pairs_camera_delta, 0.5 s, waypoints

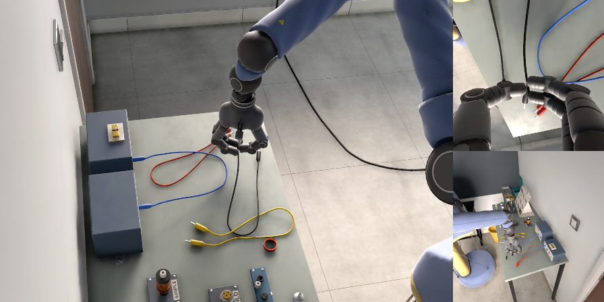R 29 -3 1556, -6 64 77, -99 -15 5, 1, tips 0 -15 158, 15 6 159, -15 10 160. Base. Camera 1248, 6 -63 -77

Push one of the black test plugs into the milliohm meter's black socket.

position x=-40 y=-6 z=-74 rotation rx=+5.2 ry=-24.1 rz=-24.9 grip=-1 thumb thumb_x=+0 thumb_y=+8 thumb_z=-4 index index_x=+0 index_y=-3 index_z=-2 middle middle_x=+0 middle_y=-8 middle_z=-3 | base forward=+0 left=+0 turn_left=+0.0
